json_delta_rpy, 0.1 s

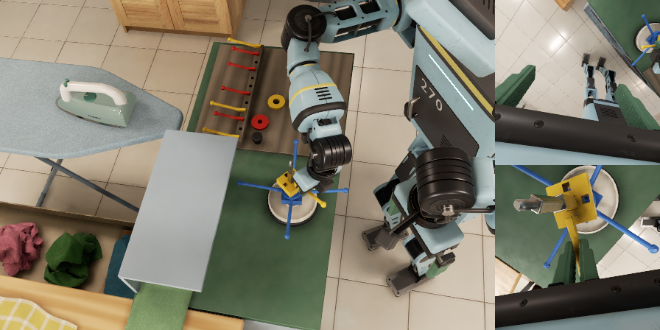R 452 1 178, 22 -14 -96, -96 -22 -19, 7. L 401 312 519, 0 0 -100, 0 -100 0, 110. Base. Camera 698 519 1323, -10 -49 -87, -93 37 -10

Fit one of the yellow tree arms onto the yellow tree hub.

{"right": {"position": {"x": 0.0, "y": 0.1, "z": -1.1}, "grip": 0.00}}
